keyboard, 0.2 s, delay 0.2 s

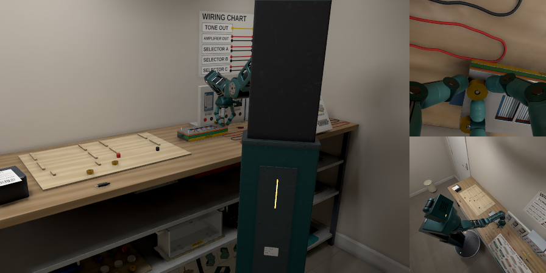R 107 444 1696, 0 100 0, -95 -1 -32, 24, tips 0 -21 152, 17 10 151, -17 10 152. Base. Camera 503, 1 29 96, 100 -2 0

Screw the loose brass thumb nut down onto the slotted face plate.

> d1 q22 z6 thumb 0 -1 1 index 2 0 2 middle -1 0 2
